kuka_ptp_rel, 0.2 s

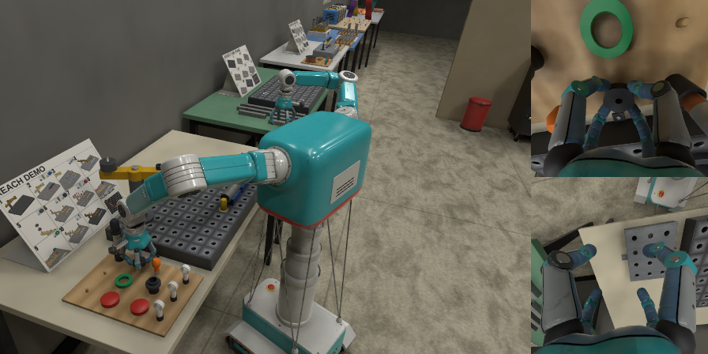R joints 84 83 -65 119 105 -92 -1, 395 -315 180, 0 1 -100, 54 84 1, 80, tips 0 -47 123, 47 0 123, 0 47 123, -47 0 123. L joints 65 114 -103 110 -81 47 57, 262 598 -14, 1 1 -100, 59 81 1, 36, tips 0 23 123, 25 0 123, 0 -26 123, -25 0 123. Torso joints 380. Base. Camera -593 1094 868, 52 -69 -50, -77 -63 7

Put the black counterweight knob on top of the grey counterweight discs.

R: PTP_REL {A1 0.02, A2 -0.09, A3 -0.02, A4 -0.07, A5 -0.02, A6 -0.03, A7 0.02}
R: GRIP(80.3)
L: PTP_REL {A1 0.88, A2 2.03, A3 1.86, A4 1.02, A5 0.86, A6 2.88, A7 -0.61}
L: GRIP(21.2)
